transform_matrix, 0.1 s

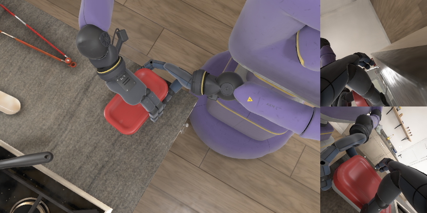R 423 -328 976, 21 8 -97, 14 98 12, 83, tips 18 -26 96, 26 105 98, 7 105 98. L 366 -320 937, 79 -52 -32, 55 84 0, 83, tips 16 18 101, 26 -93 105, 7 -93 105. Camera 563 -186 1799, -19 -10 -98, -51 86 1
right matrix: -0.968 0.139 0.210 0.423 0.160 0.984 0.085 -0.328 -0.195 0.116 -0.974 0.976; gripper: 0.083; thumb: 0.018 -0.026 0.096; index: 0.026 0.105 0.098; middle: 0.007 0.105 0.098
left matrix: -0.267 0.546 0.794 0.366 0.170 0.838 -0.519 -0.320 -0.949 -0.003 -0.316 0.937; gripper: 0.083; thumb: 0.016 0.018 0.101; index: 0.026 -0.093 0.105; middle: 0.007 -0.093 0.105

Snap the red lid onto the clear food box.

right matrix: -0.968 0.139 0.210 0.424 0.160 0.984 0.084 -0.328 -0.195 0.115 -0.974 0.994; thumb: 0.017 -0.031 0.090; index: 0.026 0.114 0.092; middle: 0.007 0.113 0.091
left matrix: -0.266 0.546 0.794 0.365 0.170 0.838 -0.519 -0.319 -0.949 -0.003 -0.316 0.937; thumb: 0.016 0.031 0.091; index: 0.026 -0.113 0.092; middle: 0.007 -0.110 0.094
